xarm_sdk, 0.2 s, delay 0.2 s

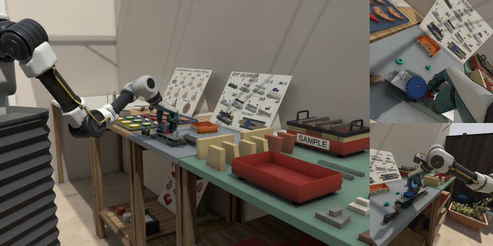R 565 -364 51, 0 0 -100, 80 -60 0, 17, tips 15 30 124, 23 61 125, 6 64 126, -10 43 56, -22 42 51. Base. Camera -783 -1009 386, 90 38 -20, 38 -92 -1
arm.set_servo_cartesian([565.1, -363.6, 51.1, 180.0, -0.3, 53.4])
arm.set_gripper_position(154)
arm.move_thumb(15.0, 29.8, 124.4)
arm.move_index(23.4, 60.5, 125.5)
arm.move_middle(6.2, 63.9, 125.8)
arm.move_ring(-10.0, 43.1, 56.0)
arm.move_little(-21.6, 41.7, 51.2)
base.move(0.0, 0.0, 0.0)

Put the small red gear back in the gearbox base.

arm.set_servo_cartesian([565.5, -364.5, 78.1, 180.0, -0.3, 53.4])
arm.set_gripper_position(313)
arm.move_thumb(15.2, 22.4, 124.5)
arm.move_index(23.5, 69.9, 125.5)
arm.move_middle(6.2, 71.4, 125.9)
arm.move_ring(-10.0, 42.6, 58.4)
arm.move_little(-21.6, 40.2, 53.7)
base.move(-0.2, 0.1, 0.0)
